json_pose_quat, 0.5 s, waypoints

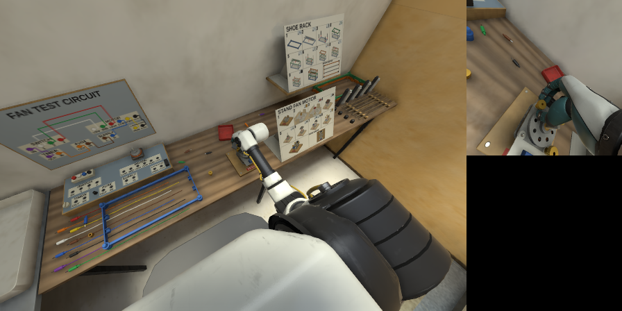R 488 -309 892, -1 0 -100, 99 12 -1, 22, tips 14 28 125, 24 65 125, 6 66 125, -10 41 60, -21 40 54. Base. Head -29 55. Camera 54 -37 1553, 50 -28 -82, -49 -87 0
{"arm": {"position": [0.488, -0.309, 0.892], "rotation": [0.002, -0.665, -0.747, 0.002], "gripper": 0.022, "thumb": [0.014, 0.028, 0.125], "index": [0.024, 0.065, 0.125], "middle": [0.006, 0.066, 0.125], "ring": [-0.010, 0.041, 0.060], "little": [-0.021, 0.040, 0.054]}, "base": [0.000, 0.000, 0.000], "head": [-0.507, 0.958]}

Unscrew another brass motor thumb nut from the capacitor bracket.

{"arm": {"rotation": [0.002, -0.664, -0.748, 0.004], "gripper": 0.015, "thumb": [0.015, 0.032, 0.125], "index": [0.024, 0.062, 0.125], "middle": [0.006, 0.061, 0.125], "ring": [-0.010, 0.041, 0.066], "little": [-0.021, 0.039, 0.059]}}
